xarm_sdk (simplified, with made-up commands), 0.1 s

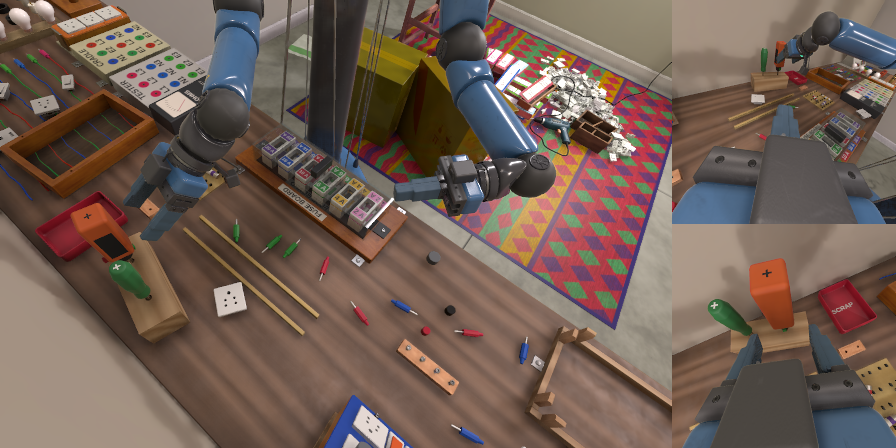R 741 -206 1021, 54 -54 -64, -71 -71 0, 68. L 629 212 1080, 27 -95 -17, -96 -27 0, 0. Base. Camera 1002 107 1529, -53 1 -85, -16 98 11
right.set_servo_cartesian([741.1, -206.4, 1021.2, 180.0, -49.9, -44.8])
right.set_gripper_position(615)
left.set_servo_cartesian([629.4, 212.3, 1080.2, 179.8, -80.1, -74.1])
left.set_gripper_position(0)
base.move(0.0, 0.0, 0.0)

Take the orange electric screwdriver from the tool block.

right.set_servo_cartesian([754.6, -217.9, 1018.8, 180.0, -49.9, -44.8])
left.set_servo_cartesian([629.5, 212.6, 1079.9, 179.8, -80.1, -74.1])
left.set_gripper_position(3)
base.move(0.0, 0.1, 0.0)
